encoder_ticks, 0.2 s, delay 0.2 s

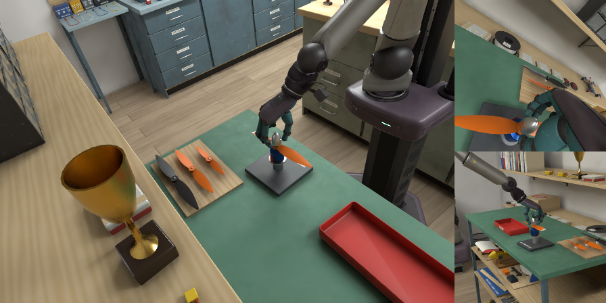R joints -47 12 -52 120 1 17 15, 499 -20 132, 0 1 -100, 95 -30 -1, 31, tips 15 24 124, 23 70 125, 6 69 125, -10 41 66, -22 40 59. Torso joints 651. Camera 904 517 711, -31 -68 -67, -83 53 -15
1515,2186,1458,3408,2059,2244,2224,31,15,24,124,23,70,125,6,69,125,-10,41,66,-22,40,59,651

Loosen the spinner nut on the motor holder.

1291,2433,1227,3300,2038,2507,2782,31,15,24,124,23,70,125,7,70,125,-10,41,66,-21,40,58,651
